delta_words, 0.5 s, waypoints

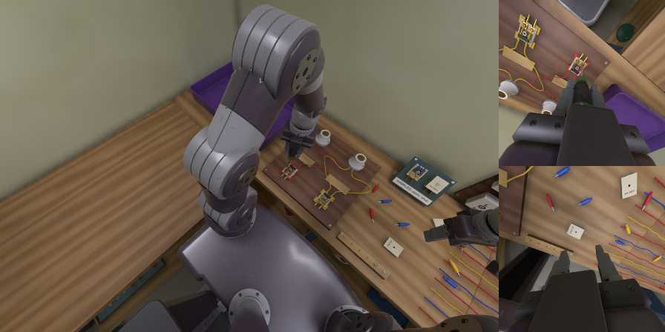R 518 577 94, 1 100 0, 99 -1 -17, 52. L 149 590 381, 0 100 0, -93 0 37, 31. Base. Camera 749, 0 88 48, 100 0 0

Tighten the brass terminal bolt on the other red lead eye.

R right 0 L left 1 up 6 away 1 ccw 29 close 10 B500500500
